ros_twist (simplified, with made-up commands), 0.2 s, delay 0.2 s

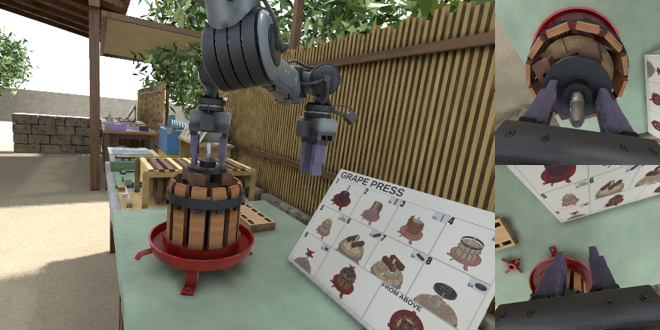R 421 -110 279, 0 0 -100, -14 -99 0, 34. L 205 27 272, 0 -1 -100, 85 -52 0, 58. Base. Camera -52 -630 396, 49 86 -18, 87 -48 9

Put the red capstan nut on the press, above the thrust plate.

right_twist: {linear: {x: 0.000, y: 0.000, z: 0.000}, angular: {x: 0.00, y: 0.00, z: 0.00}}
right_gripper: {position: 0.034}
left_twist: {linear: {x: -0.001, y: 0.005, z: 0.129}, angular: {x: 0.00, y: 0.00, z: 0.00}}
left_gripper: {position: 0.058}
cmd_vel: {linear: {x: 0.000, y: 0.000}, angular: {z: 0.00}}
